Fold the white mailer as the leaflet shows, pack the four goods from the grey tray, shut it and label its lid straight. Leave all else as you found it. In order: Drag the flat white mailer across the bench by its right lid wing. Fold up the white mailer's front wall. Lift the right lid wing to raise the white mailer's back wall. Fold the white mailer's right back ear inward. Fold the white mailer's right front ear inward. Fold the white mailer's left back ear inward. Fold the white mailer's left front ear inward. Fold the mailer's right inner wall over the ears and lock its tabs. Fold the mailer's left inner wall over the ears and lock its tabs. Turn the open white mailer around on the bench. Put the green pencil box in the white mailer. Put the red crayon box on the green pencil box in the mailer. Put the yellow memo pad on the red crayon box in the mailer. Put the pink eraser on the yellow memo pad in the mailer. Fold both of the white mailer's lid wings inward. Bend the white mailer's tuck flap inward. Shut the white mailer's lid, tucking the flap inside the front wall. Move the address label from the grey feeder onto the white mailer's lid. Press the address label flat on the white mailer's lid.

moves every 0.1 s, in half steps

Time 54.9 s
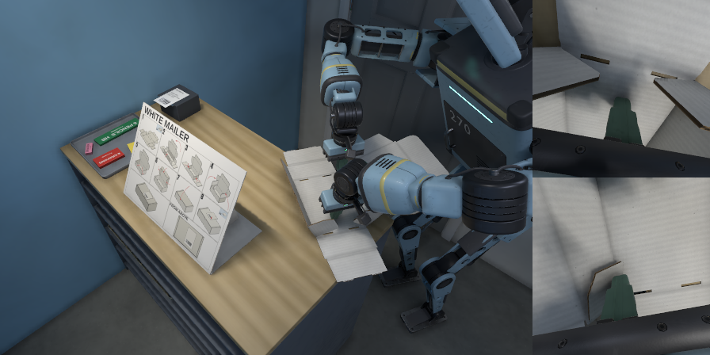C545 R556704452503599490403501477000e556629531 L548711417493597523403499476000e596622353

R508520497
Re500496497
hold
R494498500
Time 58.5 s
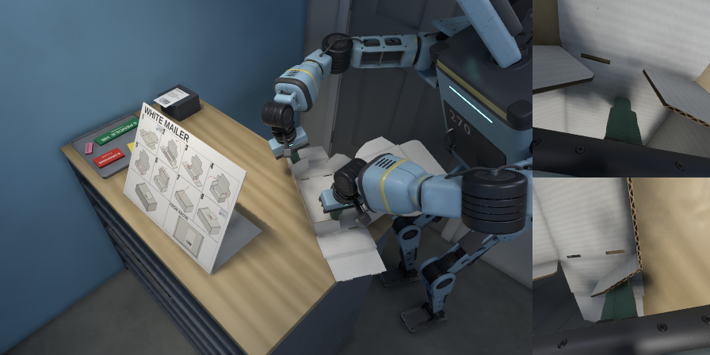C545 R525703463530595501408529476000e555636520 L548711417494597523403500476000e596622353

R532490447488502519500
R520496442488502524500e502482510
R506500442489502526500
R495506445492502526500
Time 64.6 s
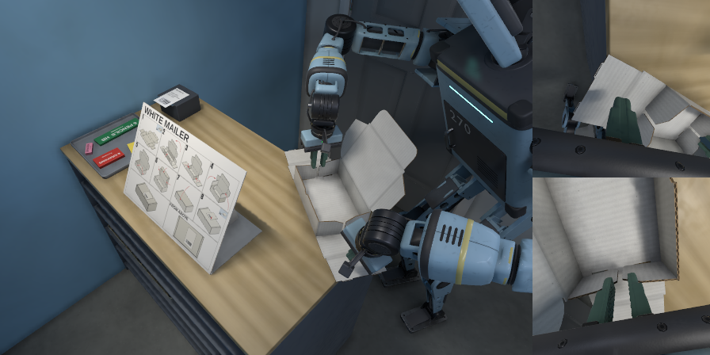C545 R538696457500600500402500479020e556625530 L551698374491593536449465578000e624629322

L508544452504534515500
L508544452504534515500
L506542456504532515500
L504528473503520508500
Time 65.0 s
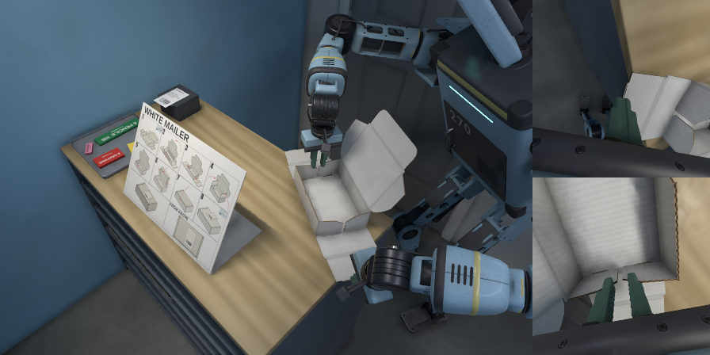C545 R538696457500600500402500479020e556625530 L553709362490590542478457588000e629637319

hold
hold
hold
hold
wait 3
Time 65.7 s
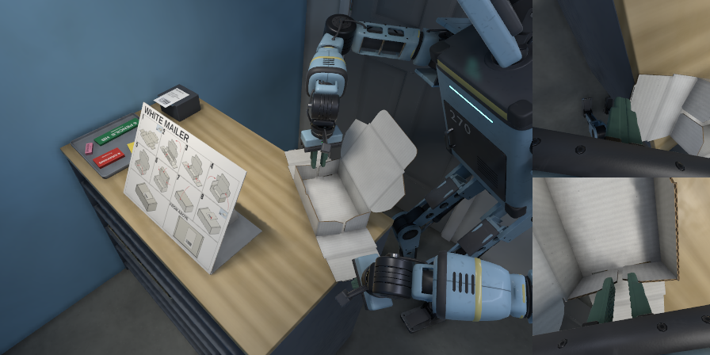C545 R538696457500600500402500479020e556625529 L553710361491590543481456588000e629637319

hold
L497532503
L499560507
L497548517
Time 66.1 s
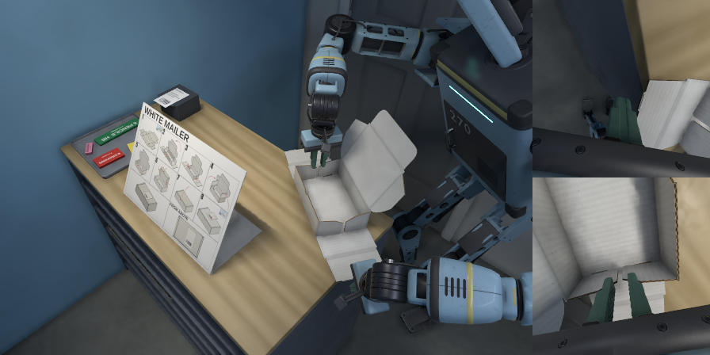C545 R538696457500600500402500479020e556625529 L554717363491590543481456588000e628640320

L492512526
L493484521e492484503
L497466509
L497454506
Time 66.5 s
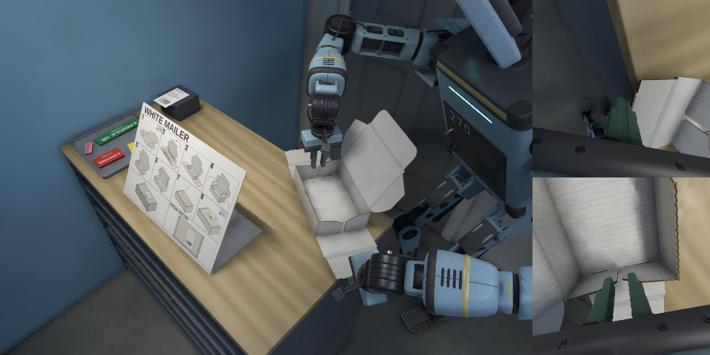C545 R538696457500600500402500479020e556626530 L553713366491590543481456588000e627639320

L497450509
L495450514
L495450520
L492448528497500500500
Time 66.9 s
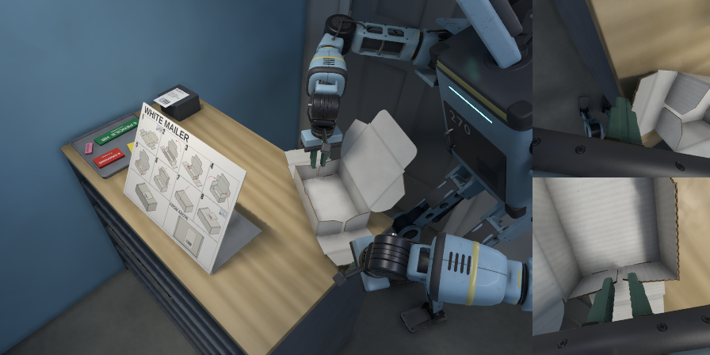C545 R537696457499600500402499479021e556625530 L552701369491590542481457588000e627634320

L489448534
L486452540496500499500
L484454545496502499520
L479462547503502500500
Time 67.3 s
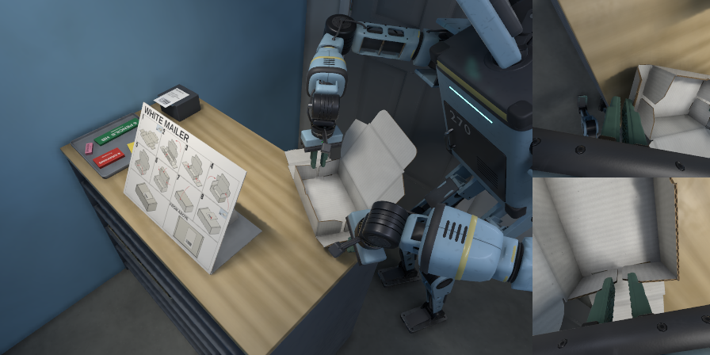C545 R538696457499600500402499479020e556625530 L549690378491591540482459589012e623628322

L478474546508500500537
L479488547514500503500e482500513
L479500550520500505531
L479520544524500504500
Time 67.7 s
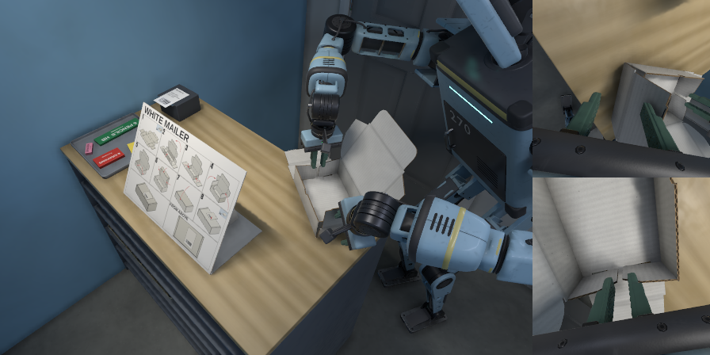C545 R538696457499600500402499479020e556625530 L546688387489587549482450585056e619629325

L481536537526500505516
L483538529520500505500
L486532526510500501490
L488520530496500499500
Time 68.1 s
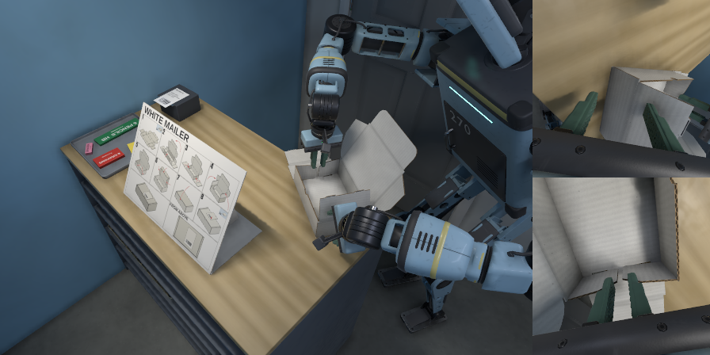C545 R538696457500600500402499479020e556626530 L542695395487578561484438577062e617637327

L491514533482500496488
L491510535473498493500
L492512534469498492495
L493508533467500493500
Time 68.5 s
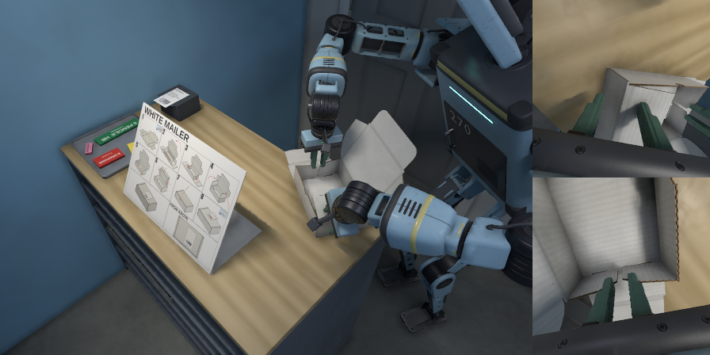C545 R538696457500600500402500479020e556625530 L541696401490589544481455587046e609631334

L495508526467500493500
L496508516480500495500
hold
L497506500497500500500
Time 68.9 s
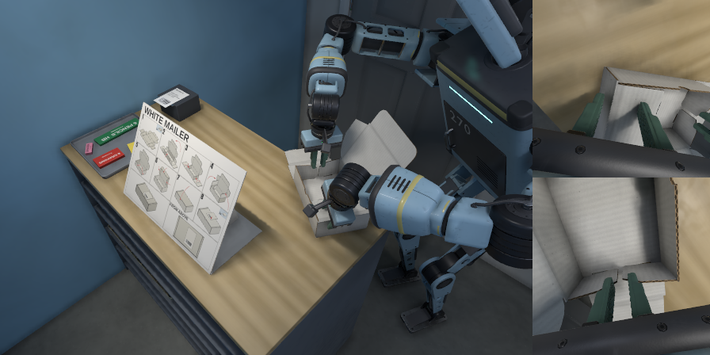C545 R538696457500600500402499479020e556626529 L540697404493594534480465592047e604627340

L497504500
hold
L497506500
L497512503489500497500
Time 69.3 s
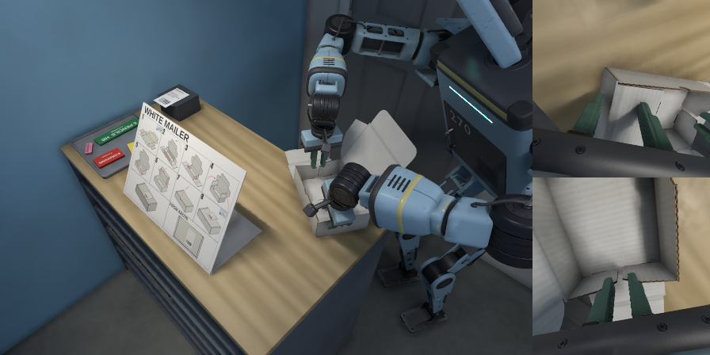C545 R538696457499600500402499479020e556626530 L540697404492594534481466592047e604627341

L497520503480500495500
L497522503477500495500
L499520501477500495500
L497516500479500496500e479484536
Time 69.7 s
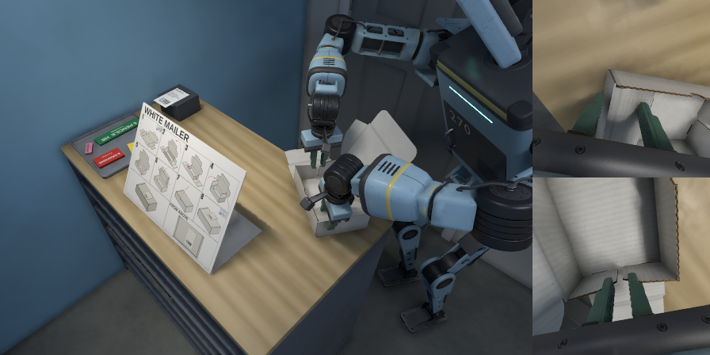C545 R538696457499600500402499479020e556625530 L540700405496598520480480596047e599624347

L499516499477498495497e481484537
L499524496470498493500e474490550
L500534492466500492496e471494558
L500536492467500493500e475500554
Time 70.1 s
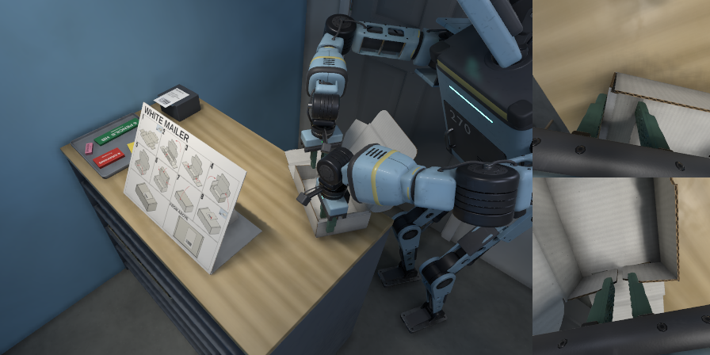C545 R538696457499600500402499479020e556625530 L540704405500600500479500598040e594622357

L500530489472500495491
L500522486482500496500
L500516492494500500496
L498508493504500507500
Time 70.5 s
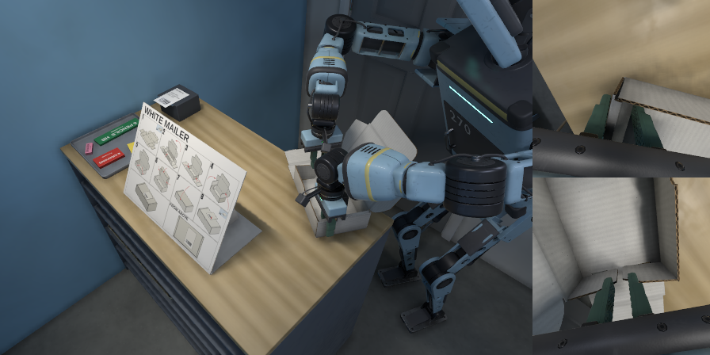C545 R538696457499600500402499479020e556625530 L541708402502599487479513597030e592622362

L496502496511500514500
L493496496514502517500
L491496497513502518500
L490498496505500524500
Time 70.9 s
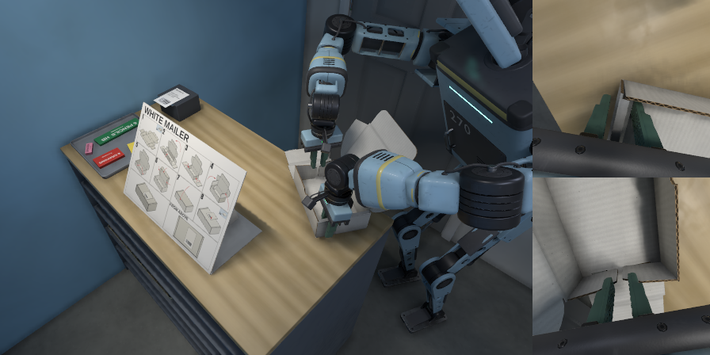C545 R538696457499600500402499479020e556625530 L540708402490599496479502598030e595621355

L489498494498500531497
L490498496493500535500
L490498496492500534500
L490498496492500534500
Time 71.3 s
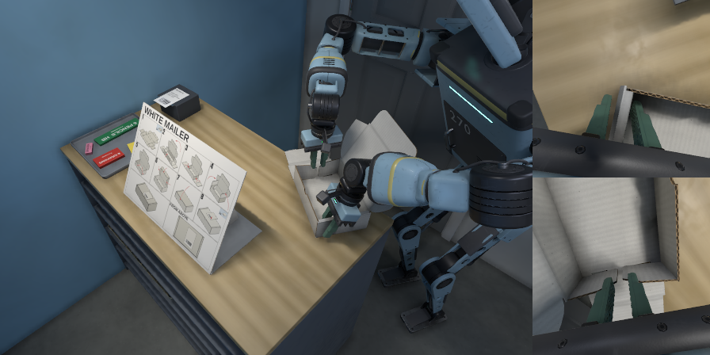C545 R538696457499600500402499479020e556625530 L538707401463593492479500598027e598617352

L490498496492500531491
L494500497496500518500
L496500496499498507490
hold
